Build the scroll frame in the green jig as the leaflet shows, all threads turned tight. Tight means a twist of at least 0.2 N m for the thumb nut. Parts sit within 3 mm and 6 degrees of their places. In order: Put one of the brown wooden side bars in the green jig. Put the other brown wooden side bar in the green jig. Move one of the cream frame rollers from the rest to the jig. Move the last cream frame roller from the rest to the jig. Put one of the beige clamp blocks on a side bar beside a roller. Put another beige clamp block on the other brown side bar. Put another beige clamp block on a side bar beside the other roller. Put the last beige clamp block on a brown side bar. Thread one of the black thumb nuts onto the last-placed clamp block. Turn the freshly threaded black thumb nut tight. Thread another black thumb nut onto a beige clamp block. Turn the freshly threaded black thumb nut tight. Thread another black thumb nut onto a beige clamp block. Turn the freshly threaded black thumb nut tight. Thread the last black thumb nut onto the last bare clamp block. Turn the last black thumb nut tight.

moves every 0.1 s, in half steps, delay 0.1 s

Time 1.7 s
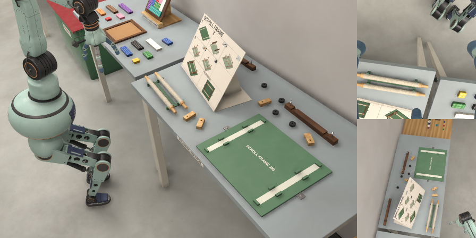C540 R396693584500600500482500598142t500418647i571541647m429541647e321623625

hold
R500496500
R500486500e500488498
R500474500e498472498
R500464500e497460496
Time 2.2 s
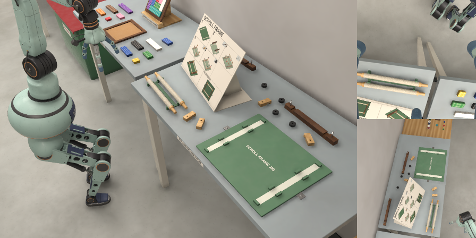C540 R396691584500600500482500598142t500418647i571541647m429541647e320622625

R500454500e497458496
R500448500e498460498
R500452500e498460498
R502454500e500460498
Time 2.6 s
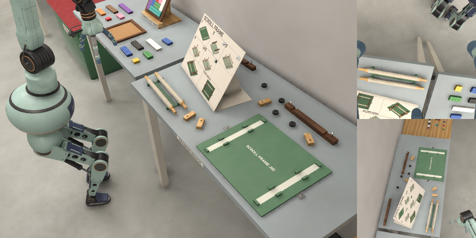C540 R396681584500600500482500598142t500418647i571541647m429541647e320613624

R502458500e500460498
R502462500e500460498
R500458500e498458498
R500456500e498456498
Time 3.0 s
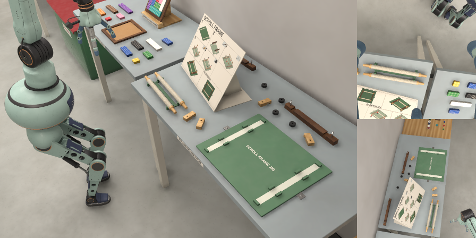C540 R396671584500600500482500598142t500418647i571541647m429541647e320605624

R502460502e498456498
R502460502500500498500e498454498
R500458500e498452498
R500458500e500452498
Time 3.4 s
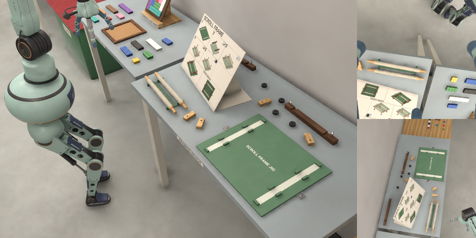C540 R396662584501600500482500598142t500418647i571541647m429541647e320595624

R500462500e501452496
R500470500e501452496
R500484500500500502500e501462496
R500494500
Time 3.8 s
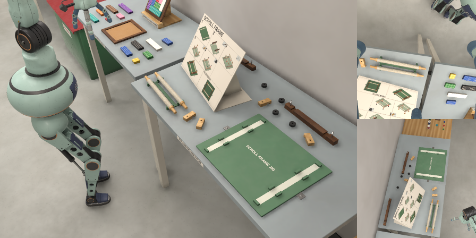C540 R396654584501600500482500598142t500418647i571541647m429541647e319584623

hold
R494500499
hold
hold
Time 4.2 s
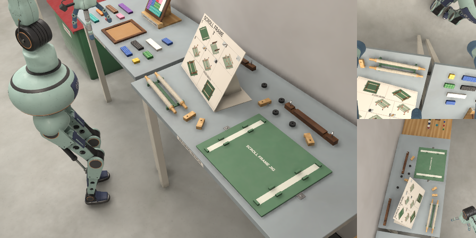C540 R395655584500600500482500598142t500418647i571541647m429541647e320582623

hold
B501496500
B502490500
B503483500
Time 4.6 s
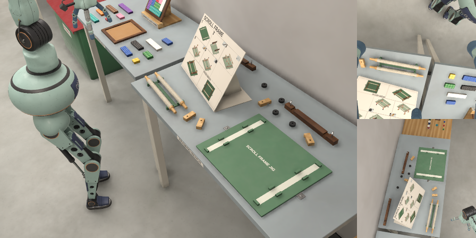C540 R396654583500600500482500598142t500418647i571541647m429541647e320582622

B505476500
B506471500
B506468500
B506467500
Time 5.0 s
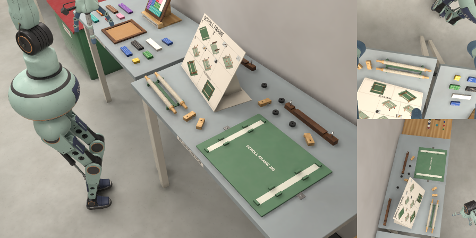C540 R400654573500600500482500598142t500418647i571541647m429541647e323582613

B506467500
B506468500
B506472500
B505477500
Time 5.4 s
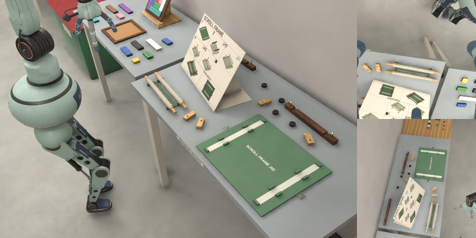C540 R405654559500600500482500598142t500418647i571541647m429541647e328582600

B503484500
B501491500
B501497501
B503497502
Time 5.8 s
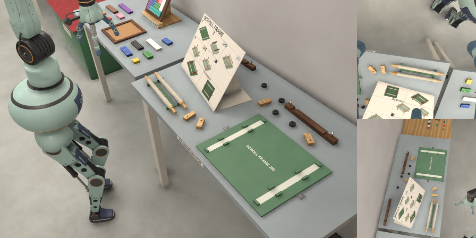C540 R408654553500600500482500598142t500418647i571541647m429541647e331582592

B505494504
B509490506
B512486509
B516482511
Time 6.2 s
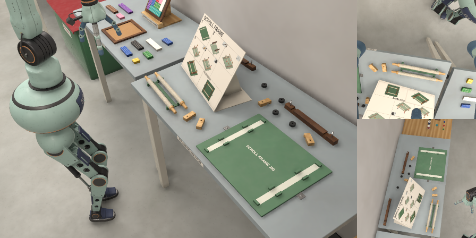C540 R411654552500600500481500598142t500418647i571541647m429541647e334582591

B519478513
B521476515
B524473517
B526471519
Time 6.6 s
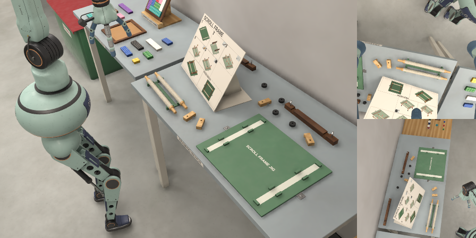C540 R423654548500600500477500597142t500418647i571541647m429541647e343582584

B528469520
B530466521
B532464522
B532464523
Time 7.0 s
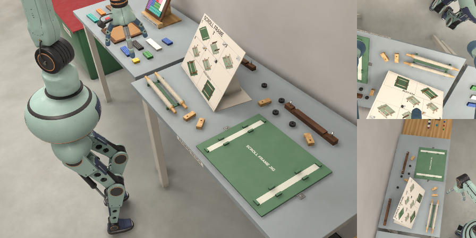C540 R440654542500600500471500596142t500418647i571541647m429541647e358582573

B534463524
B534463524
B534462525
B534462525
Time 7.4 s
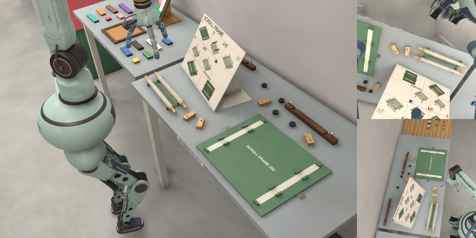C540 R461654538500600500464500593142t500418647i571541647m429541647e376582563

B533463524
B532464522
B532465522
B530467521
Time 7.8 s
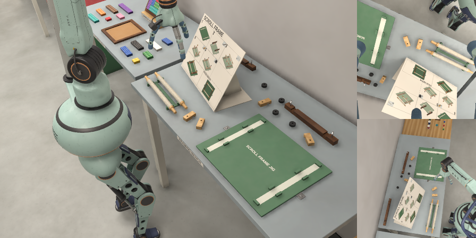C540 R482654534500600500457500590142t500418647i571541647m429541647e395582553

B528469520
B526470519
B523473517
B521476515
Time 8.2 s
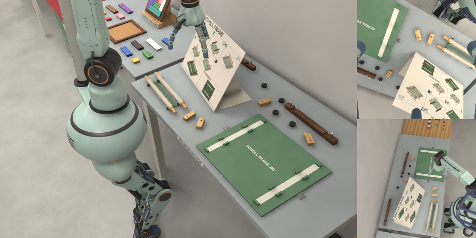C540 R499654532500600500452500588142t500418647i571541647m429541647e412582546

B518480513
B516482511
B513486509
B509489507
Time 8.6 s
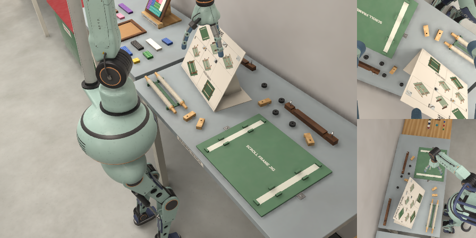C540 R510654532500600500449500586142t500418647i571541647m429541647e424582542

B505493504
hold
hold
hold
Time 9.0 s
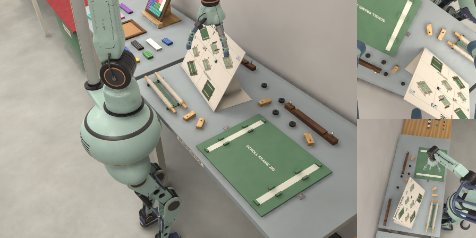C540 R513654531500600500448500585142t500418647i571541647m429541647e428582540

hold
hold
hold
hold
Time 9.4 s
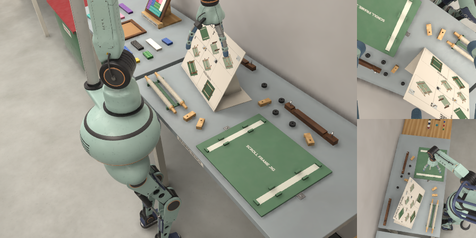C540 R513654531500600500448500585142t500418647i571541647m429541647e428582540

R513506521t500504500i496498500m504498500
R529514544t500512500i490494500m510494500
R545524567500492500500i490494500m510494500
R554530583500484500500t500510499i491495499m509495499
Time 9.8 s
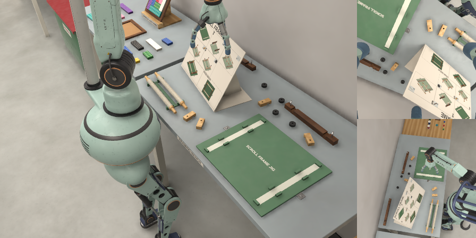C540 R517656538500600500447500585131t500426647i564537647m436537647e430582540

R561532592500478498500t500507500i491495500m509495500
R562534596500474498500t500506500i490495500m510495500
R560532594500472498500t500505500i490494500m510494500
R557530589500472498500t500506500i490494500m510494500
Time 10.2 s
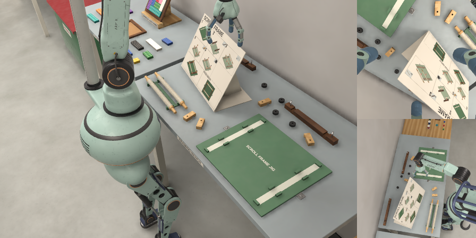C540 R529663557500600499434501575108t500435647i553531647m447531647e444584542

R562526594500466498500t500507500i490494500m510494500
R567526603500462498500t500508500i490494500m510494500
R565532611500458498500t500508500i490494500m510494500
R560538616501456496500t500509500i490494500m510494500
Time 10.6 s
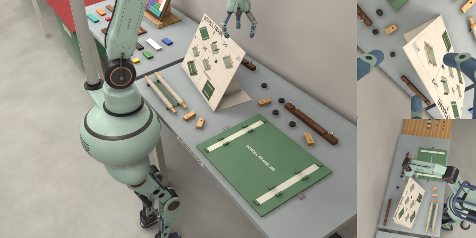C540 R543669578501600498417502555084t500444647i541524647m459524647e460590549

R550546617501454496500t500509500i496497500m504497500
R540556617501454496500t500510500i495497500m505497500
R531568613503454496500t500512500i496498500m504498500
R521576611503452496500t500502500i496498499m504498499
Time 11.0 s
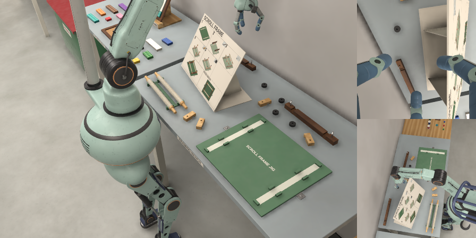C540 R553679603503600498403504525066t500455647i534519647m466519647e475601562

R511582608501454496500t500510498i485492496m515492496
R504588604500454498500t500503499i496498499m504498499
R496592601502456498500t500513497i487493496m513493496
R493594598503456496500t500500501i507504502m493504502
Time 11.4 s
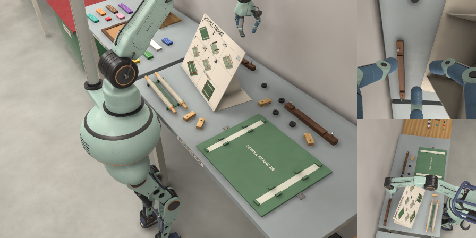C540 R555697626504600499401504491046t500464646i525514645m475514645e483614575

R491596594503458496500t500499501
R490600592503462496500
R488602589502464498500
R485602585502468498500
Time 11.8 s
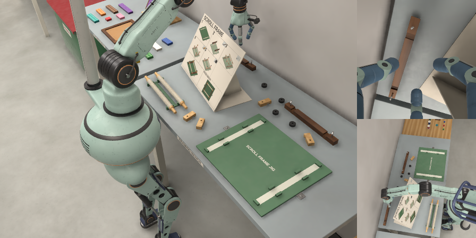C540 R552718647506600502408506462054t500464646i530518647m470518647e487629588

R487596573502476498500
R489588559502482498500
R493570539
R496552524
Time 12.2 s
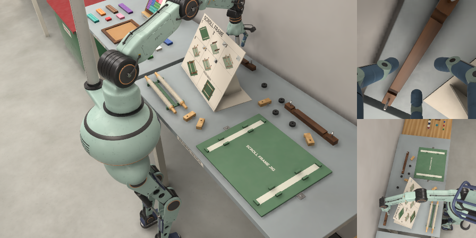C540 R550738661506600503415507448056t500464646i531518647m469518647e489648599

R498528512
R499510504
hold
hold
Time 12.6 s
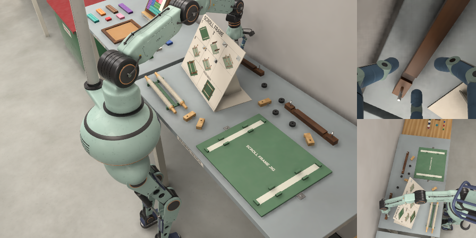C540 R549743664506600504415507448056t500464646i531518647m469518647e489654601

hold
hold
R493482493500518500500
R487464483500538502500
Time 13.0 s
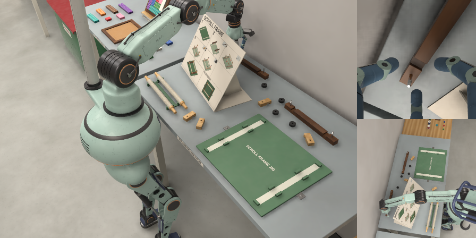C540 R549743663506600504414507449056t500464646i531518647m469518647e489654601

R487458479499560504500
R489462480497576504500
R493466481497582504500
R498468479499582504500
